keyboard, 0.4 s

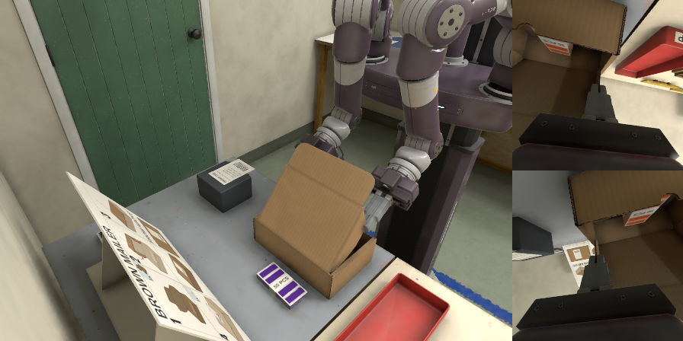R 76 509 686, -65 51 -56, 64 -3 -77, 2. L 216 509 530, -64 51 -58, 68 3 -73, 2. Base. Camera 643, -2 57 82, 100 3 0

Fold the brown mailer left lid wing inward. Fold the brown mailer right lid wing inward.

R> d2 f9 w6 k1 q2 j5 x2 L> d5 f10 w1 k4 e2 j2 x2
